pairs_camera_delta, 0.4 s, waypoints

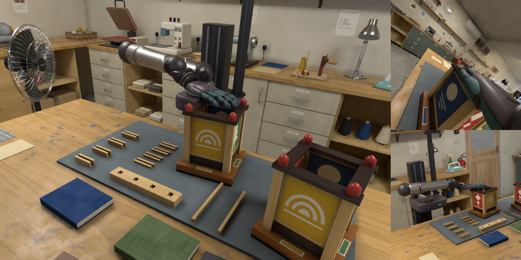R 67 -46 872, 27 96 6, 61 -12 -78, 30, tips 56 104 75, 27 143 97, 5 154 102, -17 145 97, -40 123 85. Base. Camera 493, 5 -90 -44

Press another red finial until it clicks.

position x=+0 y=+13 z=+7 rotation rx=+0.4 ry=+0.2 rz=-0.4 grip=+1 thumb thumb_x=+0 thumb_y=+0 thumb_z=+0 index index_x=+0 index_y=-1 index_z=+1 middle middle_x=+0 middle_y=+0 middle_z=+0 ring ring_x=-1 ring_y=+1 ring_z=+0 little little_x=+0 little_y=+0 little_z=+0 | base forward=+0 left=+0 turn_left=+0.0
